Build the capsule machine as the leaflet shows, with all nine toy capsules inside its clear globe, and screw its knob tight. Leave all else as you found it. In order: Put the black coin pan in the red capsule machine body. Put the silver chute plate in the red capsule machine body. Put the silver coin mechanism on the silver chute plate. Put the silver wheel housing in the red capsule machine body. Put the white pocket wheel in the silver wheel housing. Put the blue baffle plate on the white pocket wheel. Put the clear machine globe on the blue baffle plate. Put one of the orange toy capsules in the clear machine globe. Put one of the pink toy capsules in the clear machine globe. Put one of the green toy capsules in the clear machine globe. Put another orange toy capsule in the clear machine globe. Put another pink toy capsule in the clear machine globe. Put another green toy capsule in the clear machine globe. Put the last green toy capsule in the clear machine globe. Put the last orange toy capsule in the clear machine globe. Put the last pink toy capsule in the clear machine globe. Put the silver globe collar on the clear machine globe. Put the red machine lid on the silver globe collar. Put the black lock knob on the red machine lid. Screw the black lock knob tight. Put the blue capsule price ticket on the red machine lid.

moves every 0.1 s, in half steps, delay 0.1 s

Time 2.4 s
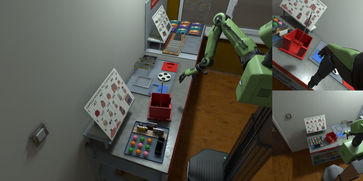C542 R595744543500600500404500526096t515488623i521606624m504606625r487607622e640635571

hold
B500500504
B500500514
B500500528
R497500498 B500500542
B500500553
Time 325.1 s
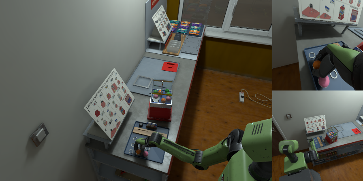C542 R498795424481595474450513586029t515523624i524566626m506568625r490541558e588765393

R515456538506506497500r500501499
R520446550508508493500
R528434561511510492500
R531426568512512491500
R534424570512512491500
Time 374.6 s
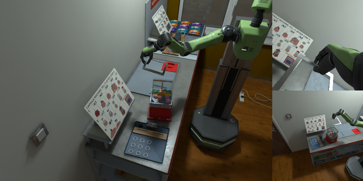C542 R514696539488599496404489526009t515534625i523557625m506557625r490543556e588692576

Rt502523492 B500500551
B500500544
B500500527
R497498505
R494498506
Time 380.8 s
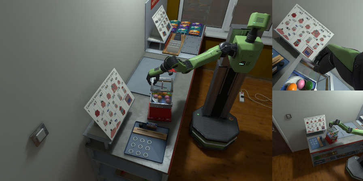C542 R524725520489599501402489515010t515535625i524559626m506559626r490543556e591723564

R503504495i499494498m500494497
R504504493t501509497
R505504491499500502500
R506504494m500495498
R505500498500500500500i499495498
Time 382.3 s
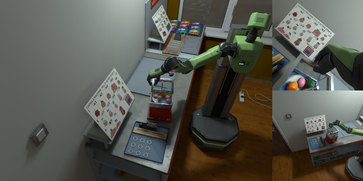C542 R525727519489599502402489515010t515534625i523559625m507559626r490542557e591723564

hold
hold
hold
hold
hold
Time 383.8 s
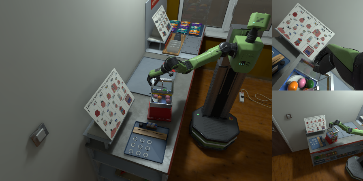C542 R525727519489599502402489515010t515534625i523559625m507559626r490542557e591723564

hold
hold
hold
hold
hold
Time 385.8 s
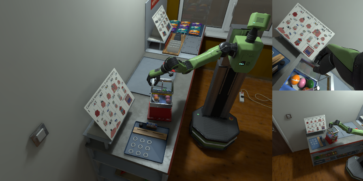C542 R524727519489599502402489515014t515531625i524561625m506561625r490542557e591723564

Rt500493500i500508500m500508500r500499503
Ri500506500r500499505
Rm500504500r500499506
Rt500499499r500499505
Rr500499504
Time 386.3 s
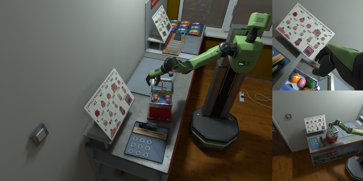C542 R524727519489599502402489515028t515525625i524568625m506569626r490541564e591723564

hold
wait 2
R500494500
R500484500e499484502
R502468501e499468502
R502454501e500458500
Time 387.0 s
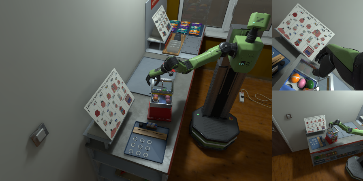C542 R524725519489599502402489515028t515525624i524568625m506569626r490540566e591720564

R502446501e500454500
R500448500e500452500
R499452497e500454500
R499452497e500454500
R501454498e500456500
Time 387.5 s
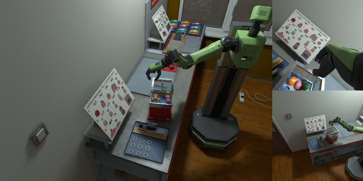C542 R524712519489599501402489515028t515525624i524568625m506569626r490540566e591708564

R500454500e500456500
R500456500e500456500
R500462500e501458503
R501478498e501474503
Re502490501
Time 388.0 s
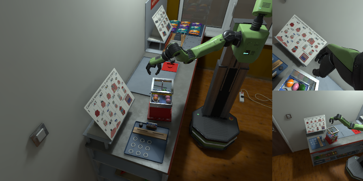C542 R524700519489599502402489515028t515525624i524568625m506569626r490540566e591697564

hold
hold
hold
hold
B500500496
B500500483
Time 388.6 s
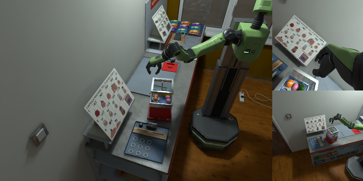C542 R524700519489599502402489515028t515525624i524568625m506569626r490540566e591697564

B500500468
R497498505 B500500460
B500500468
B499500484
R506500494 B495500498
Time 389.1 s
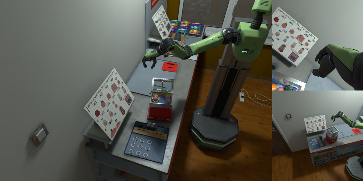C542 R516700540490599503404489525028t515525624i524568625m506569626r490540566e588697577

B489500502
B480500501
B471500500
B463500499
B457500499
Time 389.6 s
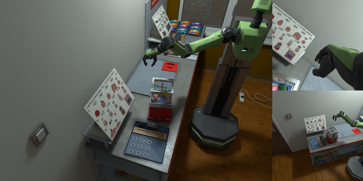C542 R520701548489599503404489525028t515525624i524568625m506569626r490540566e591697588

B451500498
B444500498
B439500498
B435500498
B431500498
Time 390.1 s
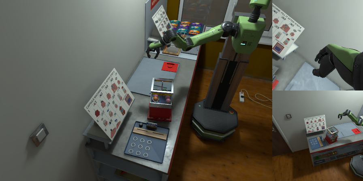C542 R528700576489599503404489525028t515525624i524568625m506569626r490540566e600697617

B428500498
B427500498
B427500498
B426500498
B427500498
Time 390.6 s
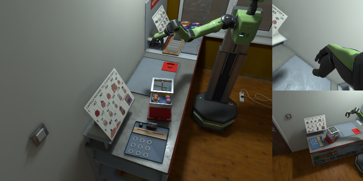C542 R539700614489599503404489526028t515525624i524568625m506569626r490540566e612697654

B429500498
B433500498
B436500498
B441500498
B446500498
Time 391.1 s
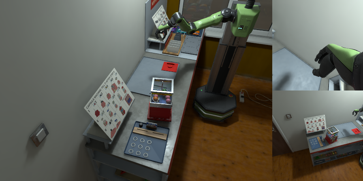C542 R550700649489599503404489527028t515525624i524568625m506569626r490540566e622697688

B452500499
B459500499
B467500499
B474500499
B482500500
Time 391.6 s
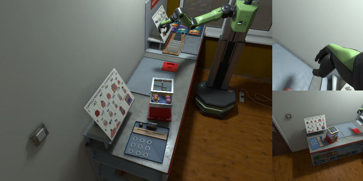C542 R557700671489599503404489527028t515525624i524568625m506569626r490540566e628697708

B490500500
hold
hold
hold
R500500500
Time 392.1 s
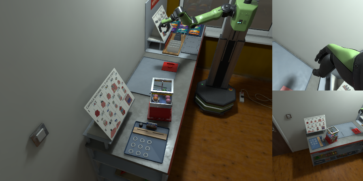C542 R558700674489599503404489527028t515525624i524568625m506569626r490540566e629697710

hold
hold
hold
hold
R504516500498508499500t500499500i500501500m500501500
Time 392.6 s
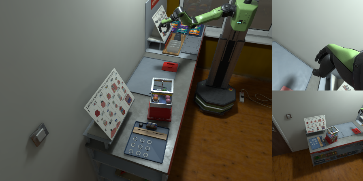C542 R558700674489599503404489527028t515525624i524568625m506569626r490540566e629697710

R509534505497516498500
R512554507494526499500
R514566508494532499500
R516574509494534499500
R516574512494536499500
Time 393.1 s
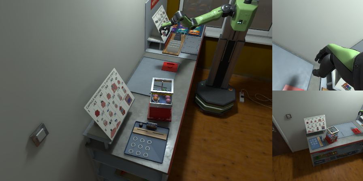C542 R560712676491600501412492546030t515524624i524569625m506570626r490540566e631703712

R518574512494536499500
R519574511494536499500
R519574511494536499500
R519574511495536502500
R521574512495536502500
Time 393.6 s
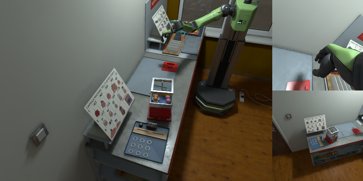C542 R565732678491600498431496572030t515524624i524569625m506570626r490540566e634711714

R522572510495536502500
R524572511495536502500
R524572511496536503500
R525572509496536503500
R526572510496536503500
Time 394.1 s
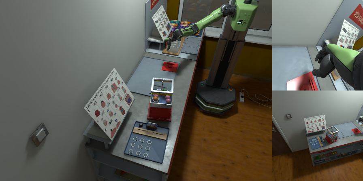C542 R570751681488599497458498591030t515524624i524569625m506570626r490540566e638718712

R529570509498536503500
R529568509498536503500
R532566509500536504500
R535564508500536504500
R535560508502536505500
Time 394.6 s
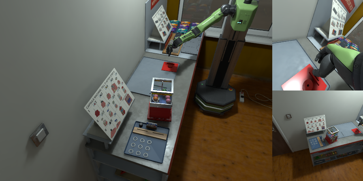C542 R578770684484599499490499600030t515524624i524569625m506570626r490540566e643724708

R536558506502534505500
R534552505503530506500
R531546506503526506500
R525536505503522504500
R519526504501516503500
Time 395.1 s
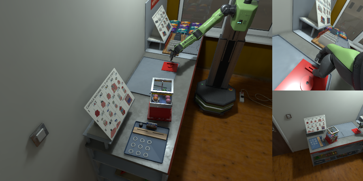C542 R586784686480598506518497598030t515524624i524569625m506570626r490540566e647727704

R509514500502510501500
R504504500
R500498500500500500500
hold
R500500500
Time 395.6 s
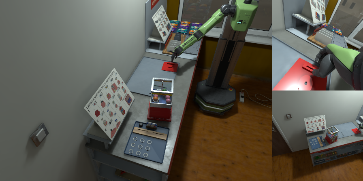C542 R588786686479597508524497597030t515524624i524569625m506570626r490540566e647727703

R504500497
R507502495501502498500
R511504492499504497500
R509504491
R508502493501502498500
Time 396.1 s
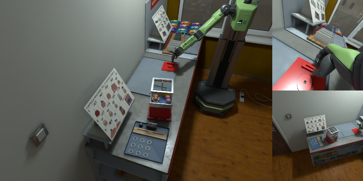C542 R590787685480598509526497597030t515524624i524569625m506570626r490540566e648727702

R510502494501502498500
R509504496499504497500
R506508497
R504510497
R503512499
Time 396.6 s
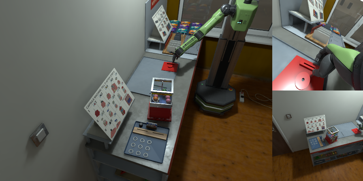C542 R591788684482598509528496596030t515524624i524569625m506570626r490540566e648727700

R501512498498500499500
R501512498
R500510500
R500512500498500499500
R500512500
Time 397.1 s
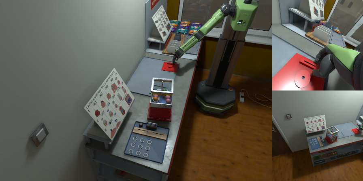C542 R592791683483598508527497596030t515524624i524569625m506570626r490540566e648726698

R500512500
R500510500
R500510500498500499500
R500510500
R500510500
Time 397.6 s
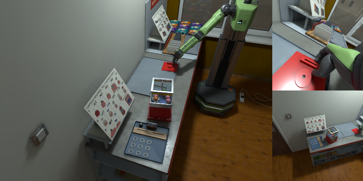C542 R592794683484598507528498596030t515524624i524569625m506570626r490540566e649726697

R500508500499500502500
hold
R500500500500500500500
Rt500502500i500497500m500497500
Rt500504500i500495500m500495500
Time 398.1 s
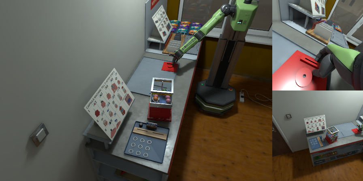C542 R592795683483598506528499596029t515524624i524568625m506569625r490540566e649726697

Ri500495500m500495500
Rt500504500i500494500m500495500
Ri500500499m500495500
Rt500503501i500501500m500499500
Rt500503501
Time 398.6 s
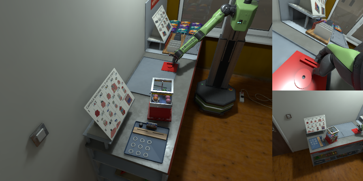C542 R592795684483598506528499596019t515529625i524565625m507563626r490540566e649726697

Rt500503499i500498500m500497499
Rt501513496i499492498m499491497r500500498
Rt502522491i498488496m499487494r500500497
Rt503526489i498488495m499486493r500500497
Rt503527489i498487496m499485494r500500497
Rr500500497
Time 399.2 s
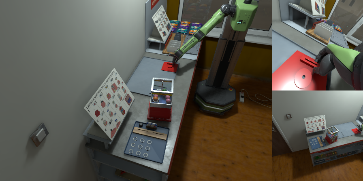C542 R592796683483598506527499596014t515532624i523562625m506561625r490540563e649726697

Rt503526490r500500497
Rr500501497
hold
Rt503527489r500501498
R501494498
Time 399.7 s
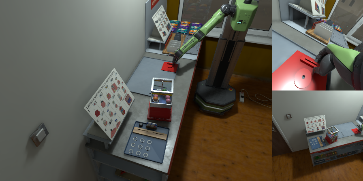C542 R592796684483598506527499596014t515531624i523561625m505560625r490541558e649726697

R501480498502500501500r500501498
R499468497503498502500
R497466498501494503500
R493470496499490502500
R489468496498484499500
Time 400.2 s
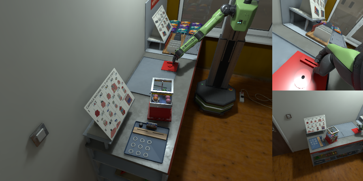C542 R591790683482598507525497597014t515531624i523561625m505560625r490542556e649728700

R483466493497476498500
R480462491496468500500
R480458491496464500500
R481454489497464501500
R482454488497464501500
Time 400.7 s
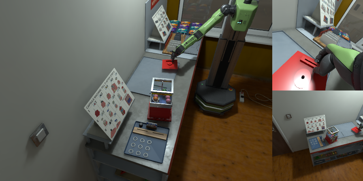C542 R587781681483599501499499600014t515531624i523561625m505560625r490542556e647729708

R482452483497462501500t502528489i499489496m500488495r500501500
R486452481498462499500
R487448479499464502500
R487446474499464502500
R487444470499464502500
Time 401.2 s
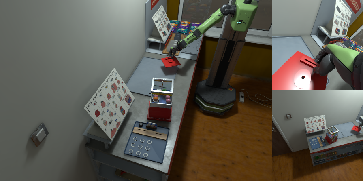C542 R583768677483598495466499594014t515531624i524560625m506560625r490543556e644728714

R489444466500464500500
R491444463500462500500
R490442460499462502500
R489440457499464502500
R491440454498464499500
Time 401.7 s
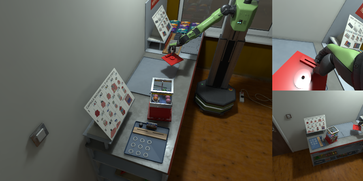C542 R580754668486598490437499577014t515531624i524560625m506560625r490543556e642724714

R492440449498464499500
R494438446497464501500
R495438444499462502500
R496436442500462500500
R497436441498464499500
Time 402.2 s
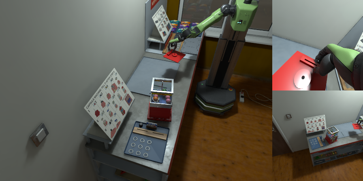C542 R578739655490599486415499552014t515531624i524560625m506560625r490543556e640719707

R496434438497464501500
R497432436497464501500
R499428433498464499500
R500426427497464498500t501528488
R500424422494466499500
